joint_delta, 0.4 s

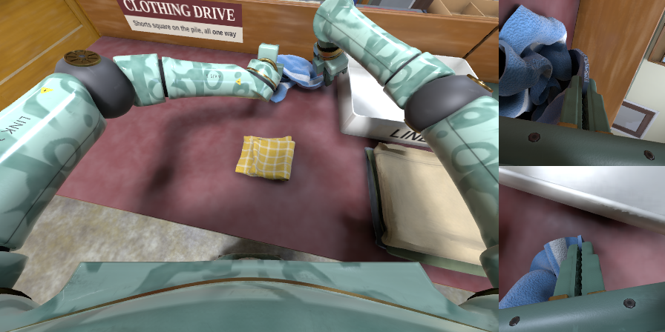R joints 92 19 -68 54 83 -117 -39, 720 -266 42, 23 -37 -90, -94 -32 -11, 3. L joints 100 4 -103 75 30 -67 23, 732 -66 97, 92 -21 -32, 31 -7 95, 3. Torso joints 194. Base. Head 0 62. Camera 198 0 406, 47 0 -88, 0 -100 0

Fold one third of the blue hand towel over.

R512562533626526478597499 L550517532527621481430497 B500500500
